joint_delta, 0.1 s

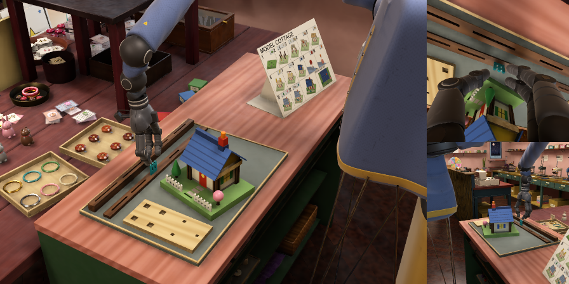R joints 102 8 -126 90 -56 19 -106, 747 41 94, -13 0 -99, 12 -99 -2, 32, tips 0 -28 176, 15 27 178, -15 27 178. Torso joints 833. Camera 95 1303 1107, 27 -78 -57, -94 -33 0

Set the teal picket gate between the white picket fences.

R500499498498500498498501t500500500i500501500m500500500
